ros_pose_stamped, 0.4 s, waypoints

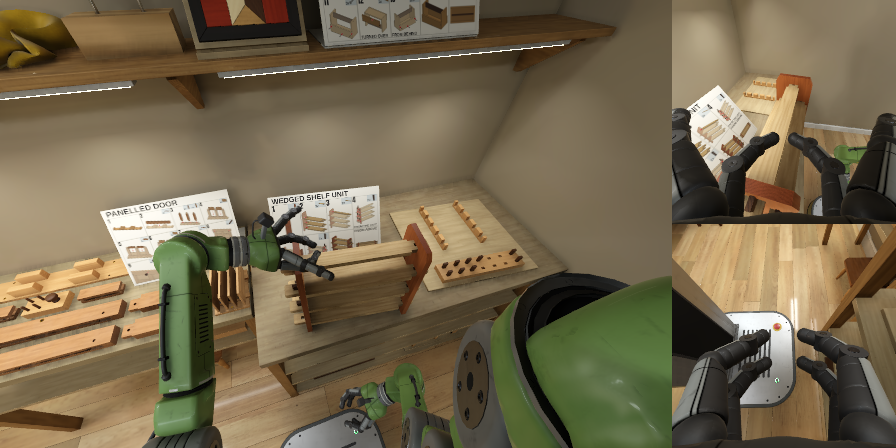R 183 -94 644, 0 71 -71, 100 0 0, 30, tips 18 -23 146, 18 23 146, -18 23 146, -18 -23 146. L 453 -88 1210, 9 -94 -34, -100 -10 1, 126, tips 18 102 130, 18 -101 130, -18 -13 146, -18 13 146. Base. Head -18 48. Camera 106 -25 1666, 64 -21 -74, -31 -95 0
right_pose: {position: {x: 0.1826, y: -0.0944, z: 0.6437}, orientation: {x: -0.653, y: -0.654, z: -0.269, w: 0.271}}
right_gripper: {position: 0.0299}
right_thumb: {thumb_x: 0.0184, thumb_y: -0.0232, thumb_z: 0.1461}
right_index: {index_x: 0.0184, index_y: 0.0227, index_z: 0.1464}
right_middle: {middle_x: -0.0184, middle_y: 0.0226, middle_z: 0.1460}
right_ring: {ring_x: -0.0184, ring_y: -0.0230, ring_z: 0.1463}
left_pose: {position: {x: 0.4532, y: -0.0881, z: 1.2099}, orientation: {x: 0.608, y: -0.549, z: 0.422, w: 0.388}}
left_gripper: {position: 0.1261}
left_thumb: {thumb_x: 0.0181, thumb_y: 0.1018, thumb_z: 0.1299}
left_index: {index_x: 0.0184, index_y: -0.1010, index_z: 0.1298}
left_middle: {middle_x: -0.0184, middle_y: -0.0128, middle_z: 0.1462}
left_ring: {ring_x: -0.0184, ring_y: 0.0129, ring_z: 0.1461}
base: {forward: 0.0000, left: 0.0000, turn_left: 0.000}
head: {pan: -0.315, tilt: 0.836}

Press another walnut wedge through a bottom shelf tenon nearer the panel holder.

right_pose: {position: {x: 0.1828, y: -0.0946, z: 0.6436}, orientation: {x: -0.653, y: -0.654, z: -0.269, w: 0.271}}
right_gripper: {position: 0.0296}
right_thumb: {thumb_x: 0.0183, thumb_y: -0.0237, thumb_z: 0.1460}
right_index: {index_x: 0.0184, index_y: 0.0224, index_z: 0.1463}
right_middle: {middle_x: -0.0184, middle_y: 0.0223, middle_z: 0.1459}
right_ring: {ring_x: -0.0184, ring_y: -0.0239, ring_z: 0.1460}
left_pose: {position: {x: 0.4511, y: -0.2251, z: 1.1989}, orientation: {x: 0.636, y: -0.531, z: 0.428, w: 0.361}}
left_thumb: {thumb_x: 0.0181, thumb_y: 0.1020, thumb_z: 0.1300}
left_index: {index_x: 0.0184, index_y: -0.1010, index_z: 0.1297}
left_middle: {middle_x: -0.0184, middle_y: -0.0127, middle_z: 0.1462}
left_ring: {ring_x: -0.0184, ring_y: 0.0122, ring_z: 0.1460}
base: {forward: 0.0001, left: -0.0001, turn_left: 0.000}
